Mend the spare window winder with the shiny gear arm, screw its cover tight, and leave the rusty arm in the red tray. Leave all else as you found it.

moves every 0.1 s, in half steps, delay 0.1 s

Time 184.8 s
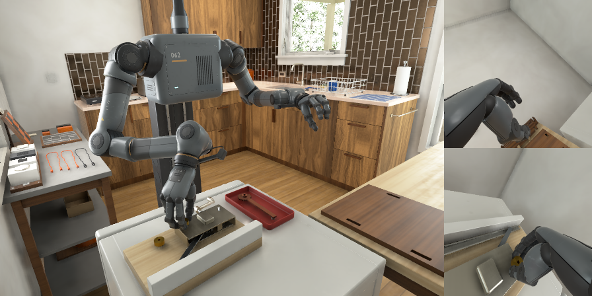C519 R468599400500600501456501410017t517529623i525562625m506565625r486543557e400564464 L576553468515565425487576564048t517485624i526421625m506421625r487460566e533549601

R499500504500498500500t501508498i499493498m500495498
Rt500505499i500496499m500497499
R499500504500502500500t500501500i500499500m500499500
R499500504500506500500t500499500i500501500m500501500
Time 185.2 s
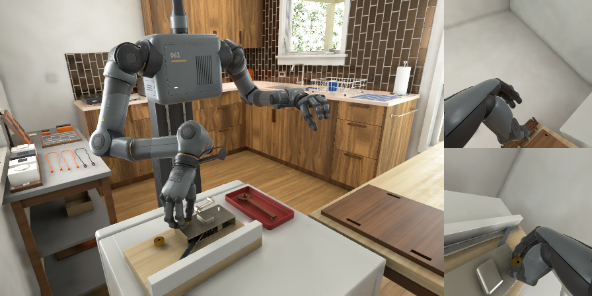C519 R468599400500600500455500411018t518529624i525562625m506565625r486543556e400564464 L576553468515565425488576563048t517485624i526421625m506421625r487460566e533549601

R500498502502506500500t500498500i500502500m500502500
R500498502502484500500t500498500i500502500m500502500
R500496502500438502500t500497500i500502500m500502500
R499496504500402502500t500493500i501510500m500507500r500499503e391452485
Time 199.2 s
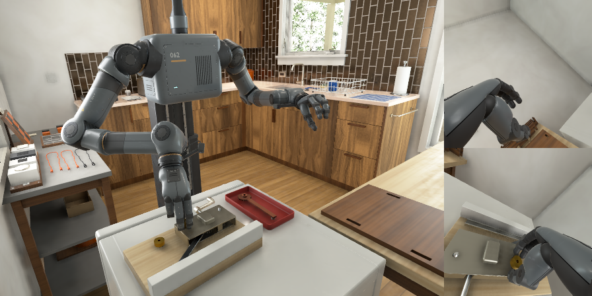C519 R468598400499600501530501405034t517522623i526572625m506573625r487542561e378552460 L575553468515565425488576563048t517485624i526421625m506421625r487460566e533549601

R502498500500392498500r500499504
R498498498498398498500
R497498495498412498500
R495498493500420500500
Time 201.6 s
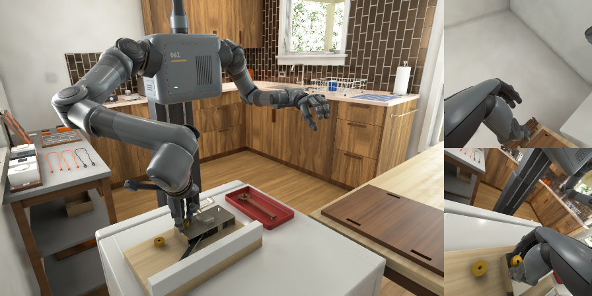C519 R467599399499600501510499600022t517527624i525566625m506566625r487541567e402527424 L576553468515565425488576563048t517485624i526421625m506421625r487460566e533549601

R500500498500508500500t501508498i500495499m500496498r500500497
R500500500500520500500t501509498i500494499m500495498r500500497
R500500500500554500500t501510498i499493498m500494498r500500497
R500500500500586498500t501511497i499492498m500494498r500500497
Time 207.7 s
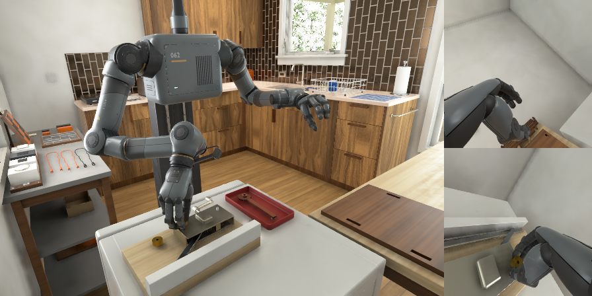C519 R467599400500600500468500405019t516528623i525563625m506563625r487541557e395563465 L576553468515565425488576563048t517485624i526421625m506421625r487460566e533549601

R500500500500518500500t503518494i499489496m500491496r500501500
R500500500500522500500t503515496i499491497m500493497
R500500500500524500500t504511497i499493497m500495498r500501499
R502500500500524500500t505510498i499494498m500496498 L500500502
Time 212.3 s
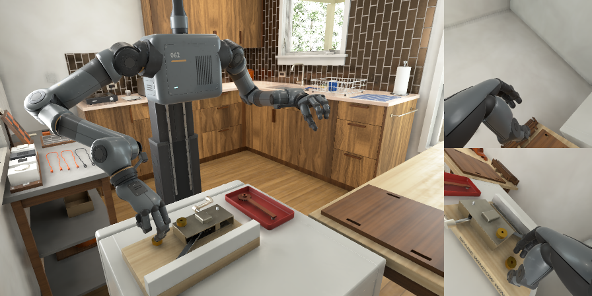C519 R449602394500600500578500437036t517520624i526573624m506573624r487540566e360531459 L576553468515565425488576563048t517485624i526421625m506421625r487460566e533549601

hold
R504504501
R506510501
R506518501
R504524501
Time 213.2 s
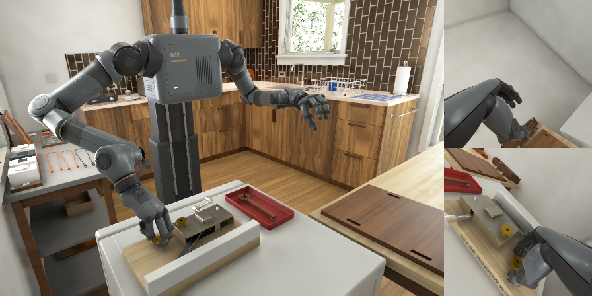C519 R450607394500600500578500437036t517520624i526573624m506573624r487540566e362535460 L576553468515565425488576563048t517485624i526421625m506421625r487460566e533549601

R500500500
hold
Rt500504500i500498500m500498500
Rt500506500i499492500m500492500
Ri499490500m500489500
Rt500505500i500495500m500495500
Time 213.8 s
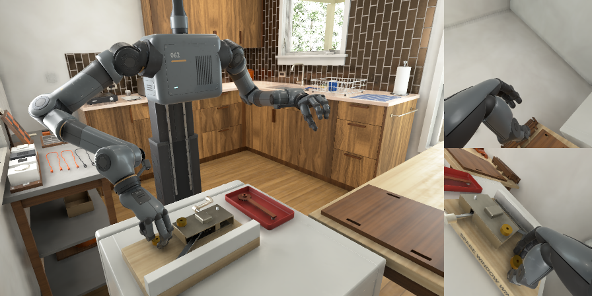C519 R450607394500600500578500437031t517523624i526571625m506571624r487540566e362535460 L576553468515565425488576563048t517485624i526421625m506421625r487460566e533549601

Rt500505500i500496500m500495500
hold
Rt501517495i499491498m500491497r500500499
Rt504533486i499483494m500484492r500500497
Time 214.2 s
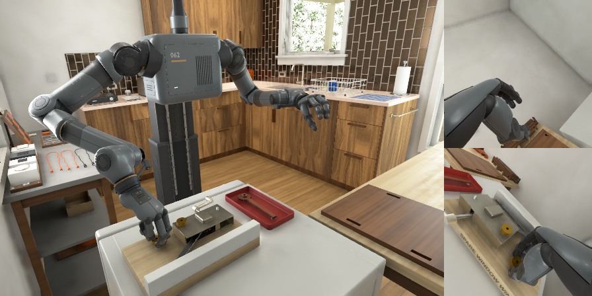C519 R450607394500600500578500437020t517527624i525564625m506564625r487540566e362535460 L576553468515565425488576563048t517485624i526421625m506421625r487460566e533549601

Rt504536483i499482493m500482491
R500496500t503529487i499485494m500485492r500500497
R500488500500496500500t503528489i499484494m500483493r500500497
R500476500500490500500t503526490i499485495m500484493
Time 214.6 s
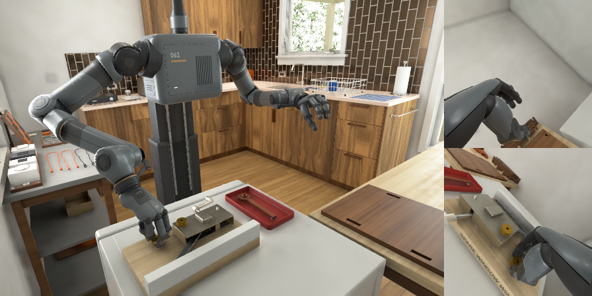C519 R450607394500600500578500437016t517530623i525563624m506564624r487540563e362535460 L576553468515565425488576563048t517485624i526421625m506421625r487460566e533549601

R502462500500480500500t503525491i499487496m500485494r500500497
R505448503500464500500t503523492i499488496m500487495r500500497
R511444506500450500500t503520494i499490497m500489496
R522454513500436502500t502516495i499491497m500490496r500501497e513430448
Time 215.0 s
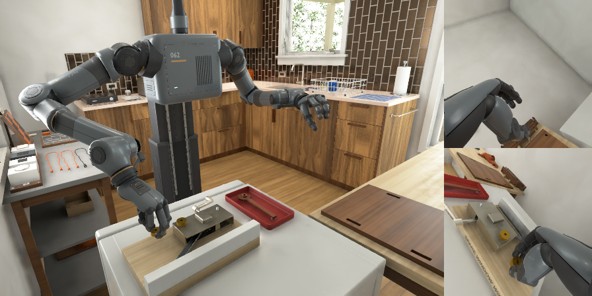C519 R450599394500600500587500451017t516530623i525562624m506563625r487540560e359524454 L576553468515565425488576563048t517485624i526421625m506421625r487460566e533549601

R531466519500424502500t502514496i499493498m500492497e528472453
R543480527500410502500t501512497i500494498
R554492534500402502500t502514496i499493498r500501499
R560500537502400502500t502518495i499491498m500490496r500502499
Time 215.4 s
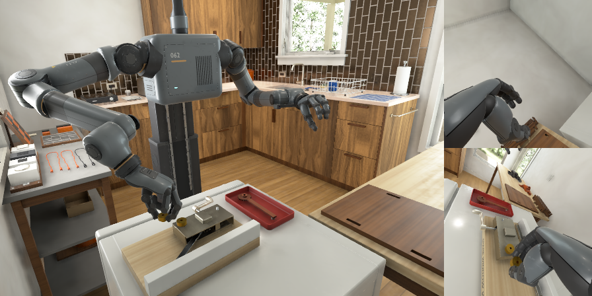C519 R457592398499600500600501504018t517529623i525562624m506563625r487541557e364516443 L576553468515565425488576563048t517485624i526421625m506421625r487460566e533549601

R562502537502398502500t502521494i499490497m500489496
R562502537500398500500t502522493m500489495
R561502539500398500500t502520494
R561502539500398502500t502517495i499492497m500491496
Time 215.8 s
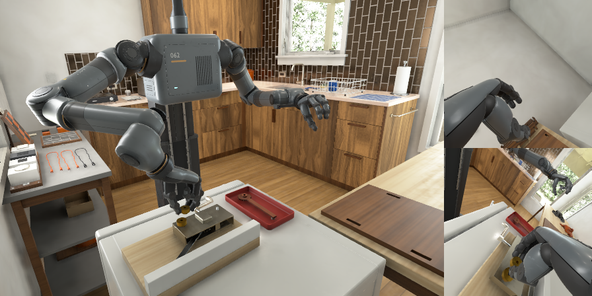C519 R471592407501600500562500578017t517529623i525562625m506563625r486543556e389529430 L576553468515565425488576564048t517485624i526421625m506421625r487460566e533549601

R559502539500398502500t502516496i499493498
R556502536500398502500t502515496m500492497
R551504531498400502500e610492480
R538506524498412502500t501514496e590470480
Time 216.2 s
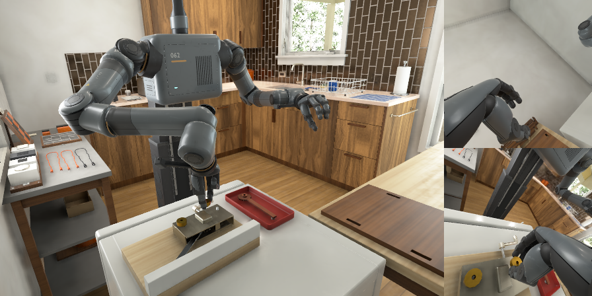C519 R482592413500600501500499600017t517528624i525562625m506563625r486543556e408531425 L576553468515565425488576563048t517485624i526421625m506421625r487460566e533549601

R525506517498426500500i500494498e568456479
R512506509498444500500t501513497m500493497e546460483
R504506503500464500500t501512497e529470490
R500504502500482500500
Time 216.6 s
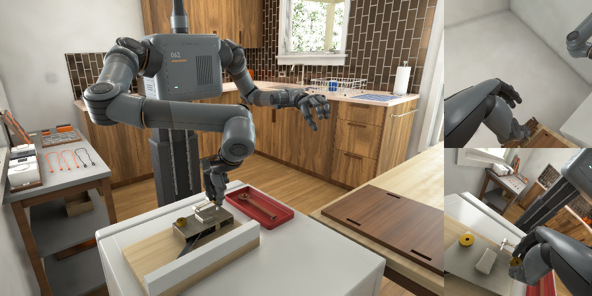C519 R489593417500600500443500582018t517528624i525562625m506563625r486543556e425522421 L576553468515565425488576563048t517485624i526421625m506421625r487460566e533549601

Rt501514496
hold
hold
R498504500t501516496i500493498m500492497
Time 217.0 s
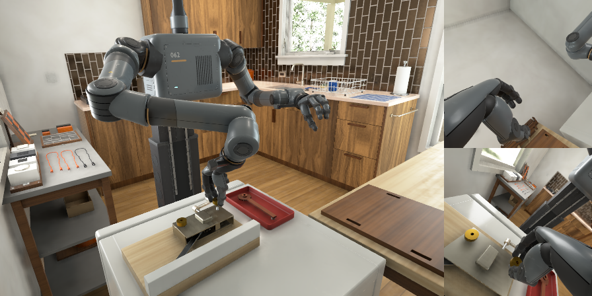C519 R488594417500600500439500580018t517528624i525562625m506563624r486543556e425522420 L576553468515565425488576563048t517485624i526421625m506421625r487460566e533549601

R498510502m500491497
R498514502t501517495
R500514500t501516496
R500512500t501514496m500492497
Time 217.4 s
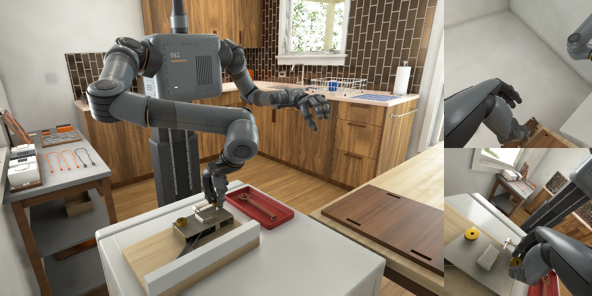C519 R488596417500600500440500580018t517528624i525562625m506563625r486543556e425523421 L576553468515565425488576563048t517485624i526421625m506421625r487460566e533549601

R500510500t501513497i500494498
R500506500t501512497i500495498m500493497
Rt501511497
Ri500496499m500494498
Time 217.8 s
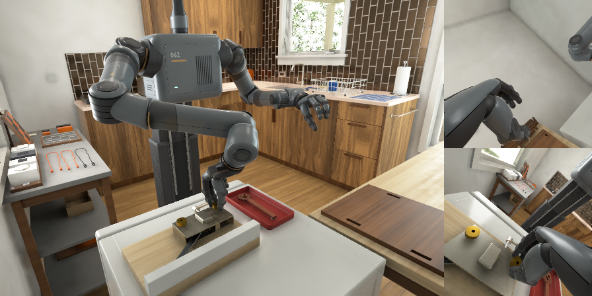C519 R488597417500600500440500580018t516528624i525562624m506563625r486543556e426524421 L576553468515565425488576563048t517485624i526421625m506421625r487460566e533549601

Rt502515496i500494499m500493497
R500502500500508500500t503521494i499492498m500490496
R500502500500546500500
R498502498502588500500t502520494e447504499
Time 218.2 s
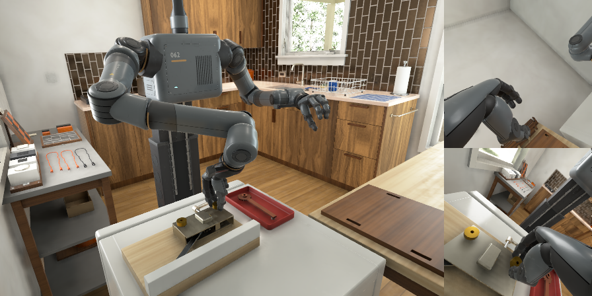C519 R488598417500600500445500583017t517528624i525561624m506562624r486543556e425524421 L576553468515565425488576563048t517485624i526421625m506421625r487460566e533549601

R498500498502608498500t502518495m500491497
R498500498500612498500t501516496i500493498m500492497
R498500498500612498500t502515496i500494498e404498511
R497500495502610498500t502513496m500492497
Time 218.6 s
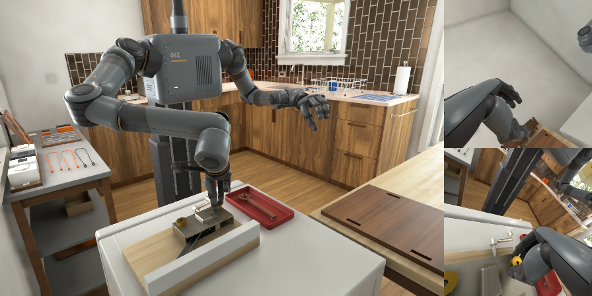C519 R488598418500600500519500598017t516528624i525562625m506563625r486543556e411525422 L576553468515565425488576563048t517485624i526421625m506421625r487460566e533549601

R497498495502612498500t502511497i500495498m500493497
R497498495502610498500
R497498495500604498500t501512497i499493498m500491497
R496498497500596498500t501517495i499490497m500488495e434496531
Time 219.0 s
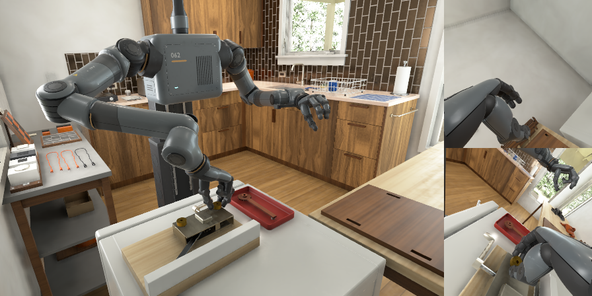C519 R488598418498600500589501546018t517529623i525563624m506564625r486543556e388522428 L576553468515565425488576563048t517485624i526421625m506421625r487460566e533549601

R498498502501592496500t502522493i499487496m500486494e442524543
R499498504501590496500i499488496
R499496504500590498500t502520493
R499498504500598498500t503519494i499490497m500487495
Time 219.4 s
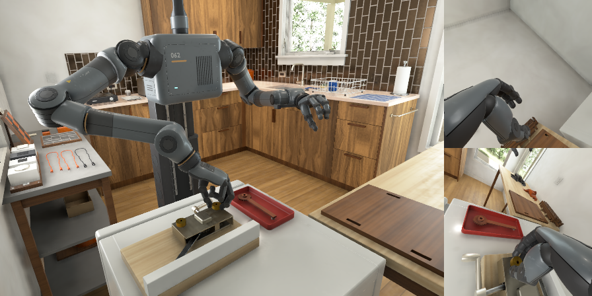C519 R488598418499600501599501488017t516530623i525562624m506564625r486543556e380527435 L576553468515565425488576563048t517485624i526421625m506421625r487460566e533549601

R500498502500608498500t503518494m500488495
R500498502500612498500t503517495i499491497
R500498500500614498500t502516495
R500498500500614500500m500489495
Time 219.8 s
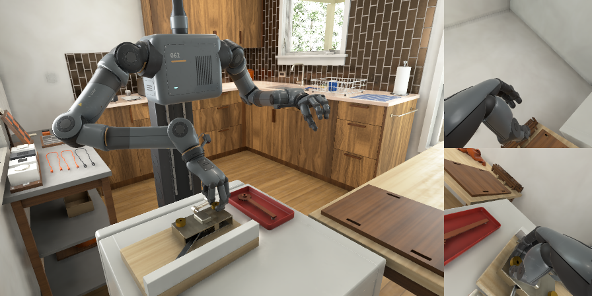C519 R488598418500600501554501416017t517529623i525562624m506564625r486543556e386553454 L576553468515565425488576564048t517485624i526421625m506421625r487460566e533549601

R500498500500614500500t501516496m500489496e602570550
R500500500500612500500
R500500500500600500500t502517495
R500500502500562500500
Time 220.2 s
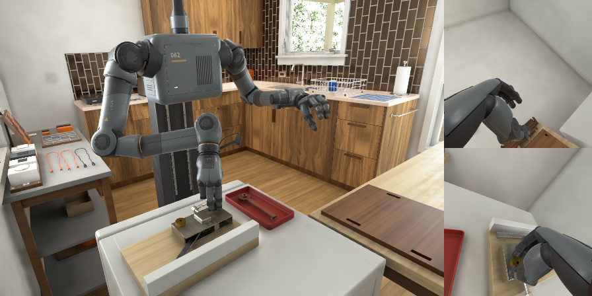C519 R489598418500600501485501401017t517529624i525562624m506563625r486543556e402564462 L576553468515565425488576564048t517485624i526421625m506421625r487460566e533549601

R500500502500524502500t502516495i500493498m500490496
Rt502514496m500491496
Rt502513496i500494498
Rt501509498i500495499m500494498
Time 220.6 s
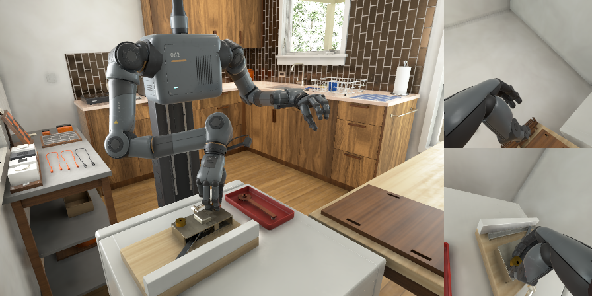C519 R489598418499600500467500406017t517529624i525562624m506563624r486543556e411566465 L576553468515565425488576563048t517485624i526421625m506421625r487460566e533549601

R500500502500504500500t500503500i500499500m500498500
R500498502500506498500t499500500i500501500m500501500
R500498502500508498500t500499500i500501500m500501500
R500498502500498500500t500498500i500502500m500502500e495496493
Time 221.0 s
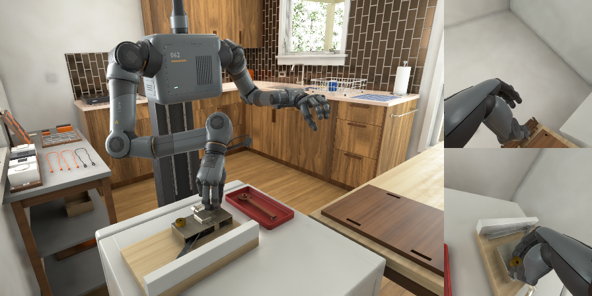C519 R489598418500600500465500406020t517528624i525564625m506565625r486543556e412567465 L576553468515565425488576563048t517485624i526421625m506421625r487460566e533549601

R500496500500454502500t500497500i500502500m500502500e450484475
R498494502500410502500t500494500i501506500m500506500r500499502
R495496503500392500500t500494499i501508499m500507499r500498506
R498496502500386500500t500495500i501506500r500497506e387436452
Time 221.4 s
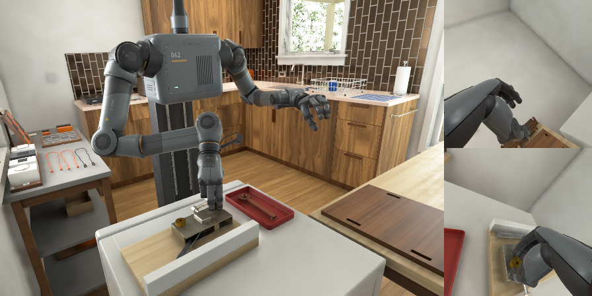C519 R489597418499600501506501400028t517524624i525568625m506569625r486543557e402563461 L576553468515565425488576563048t517485624i526421625m506421625r487460566e533549601

R500496500498386500500t500498500r500498507
R500498500498386500500r500499505
R500498502500386498500r500500504
R500496500500390498500
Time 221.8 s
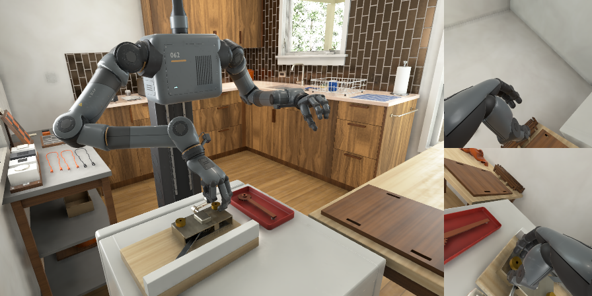C519 R488598418498600500579501438036t517520624i526573625m506574624r487540565e382548450 L576553468515565425488576563048t517485624i526421625m506421625r487460566e533549601

R498496498500400498500
R499498494500408500500m500499500
R500498492500412500500
R502498492498412500500
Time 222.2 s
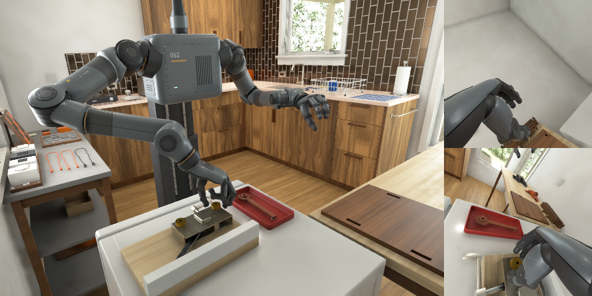C519 R488598418498600500600502507036t517520624i526573625m506573624r487540566e380527435 L575553468515565425488576563048t517485624i526421625m506421625r487460566e533549601

R501498494498410500500
R502498498500400500500
R504498501502390500500
R504498501500386502500
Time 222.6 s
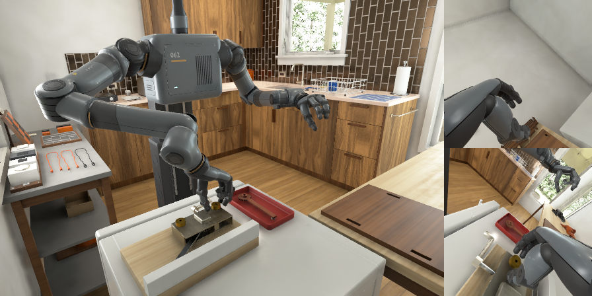C519 R488598417500600500563500577036t517520624i526573625m506573624r487540566e396523425 L575553468515565425488576563048t517485624i526421625m506421625r487460566e533549601

R504500501500386502500
R504502501500386502500
R504502501500386502500
R502504500498386502500
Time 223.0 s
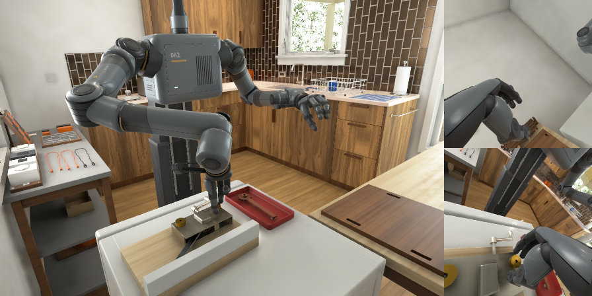C519 R488598417500600501484499599036t517520624i526573625m506573624r487540566e417525422 L576553468515565425488576563048t517485624i526421625m506421625r487460566e533549601

R502504500498398502500e572490499
R502500500498438502500
R500498500500478502500
L498498500
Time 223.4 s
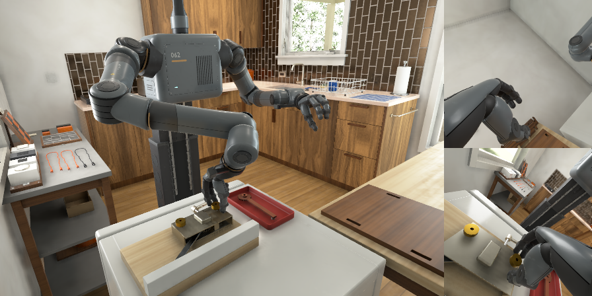C519 R489598417500600501441500580036t517520624i526573625m506573624r487540566e426524421 L576553468515565425488576563048t517485624i526421625m506421625r487460566e533549601

hold
Rt500504500i500496500m500497500
R500500500498504500500t500506500i499494500m500492500
R498500500498506500500m500496500
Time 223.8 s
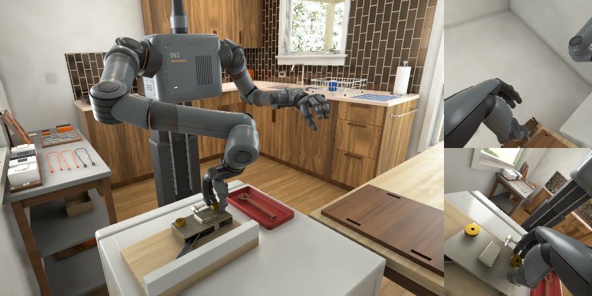C519 R488598417500600501440499580032t517522624i526571625m506571624r487540566e426524421 L576553468515565425488576563048t517485624i526421625m506421625r487460566e533549601

R494500499500508500500t500505500i499494500m500495500
R494500499502508500500t500505500m500496500
R496500499500508500500t500501500i500499500m500499500
R500500500500508500500t502520494i499490497m500492497r500500499
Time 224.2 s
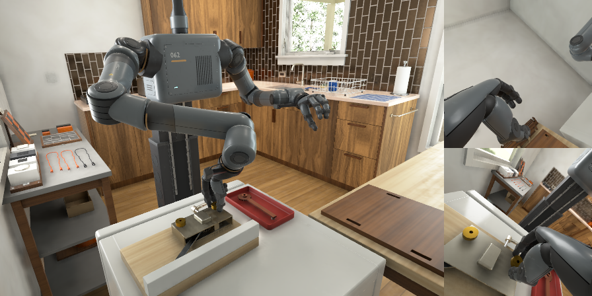C519 R488598417500600500446500584021t516527624i525565625m506565625r487540566e424524421 L576553468515565425488576563048t517485624i526421625m506421625r487460566e533549601

R500500500500508500500t504535485i499482493m500485493r500500497
R500500500500518500500t505536484i499482493m500483492
R500498502500554498500t504532486i499482494r500500497
R500498502502588498500t504530487i499484494m500484493r500500497
